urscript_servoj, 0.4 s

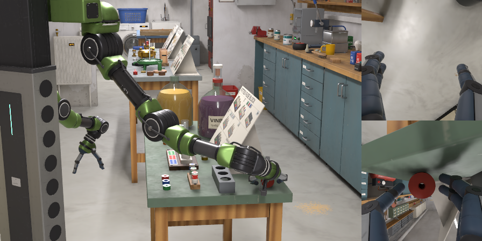R joints 96 42 44 -116 70 -19, 211 -839 769, 77 28 -57, -34 94 0, 62, tips 0 -40 145, 12 39 147, -12 39 147. L joints 2 26 45 -20 -106 -31, 531 275 527, 0 0 -100, -88 48 0, 126, tips 0 75 145, 12 -74 147, -12 -74 147. Torso joints 474. Base. Camera -1448 -1492 1415, 83 50 -24, 52 -86 -1
servoj([1.6793, 0.7258, 0.7710, -2.0232, 1.2287, -0.3364]) # right
rq_move(131) # right
set_thumb([0.000, -0.040, 0.145]) # right
set_index([0.012, 0.039, 0.147]) # right
set_middle([-0.012, 0.039, 0.147]) # right
servoj([0.0404, 0.4590, 0.7841, -0.3523, -1.8478, -0.5328]) # left
rq_move(0) # left
set_thumb([0.000, 0.075, 0.145]) # left
set_index([0.012, -0.074, 0.147]) # left
set_middle([-0.012, -0.074, 0.147]) # left
set_torso([0.474])
set_base([0.000, 0.000, 0.0000])

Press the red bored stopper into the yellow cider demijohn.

rq_move(160) # right
set_thumb([0.000, -0.032, 0.145]) # right
set_index([0.012, 0.031, 0.147]) # right
set_middle([-0.012, 0.031, 0.147]) # right
set_base([0.000, 0.000, -0.0002])
